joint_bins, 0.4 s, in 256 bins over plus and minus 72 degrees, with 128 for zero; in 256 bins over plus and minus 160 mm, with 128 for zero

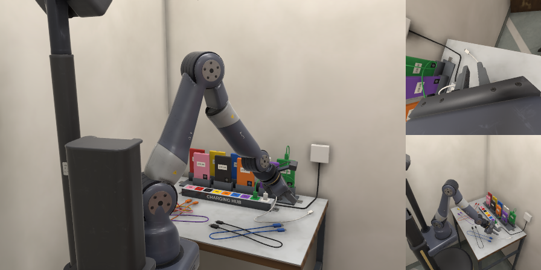R joints 45 31 111 -14 -8 -140, 419 -352 98, 53 -49 -70, -84 -43 -34, 21. Torso joints 494. Base. Camera -804 -391 590, 94 27 -22, 27 -96 -1

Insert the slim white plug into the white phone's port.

134 134 123 90 117 129 48 128 128 128 128
